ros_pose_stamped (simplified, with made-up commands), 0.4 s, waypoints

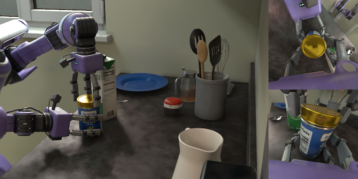R 589 -246 1019, 68 68 -26, 71 -71 0, 78. L 590 -248 1107, 0 0 -100, -71 71 0, 82. Camera 893 -1388 1563, -12 93 -34, 99 12 -1
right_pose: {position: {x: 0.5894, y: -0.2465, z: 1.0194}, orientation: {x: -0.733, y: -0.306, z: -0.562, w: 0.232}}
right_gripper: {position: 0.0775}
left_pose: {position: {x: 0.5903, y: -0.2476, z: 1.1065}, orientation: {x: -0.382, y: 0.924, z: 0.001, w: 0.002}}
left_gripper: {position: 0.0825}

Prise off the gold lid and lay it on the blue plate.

right_pose: {position: {x: 0.5892, y: -0.2467, z: 1.0185}, orientation: {x: -0.733, y: -0.306, z: -0.561, w: 0.232}}
right_gripper: {position: 0.0681}
left_pose: {position: {x: 0.5773, y: -0.2390, z: 1.1352}, orientation: {x: -0.378, y: 0.926, z: 0.001, w: 0.000}}
left_gripper: {position: 0.0728}
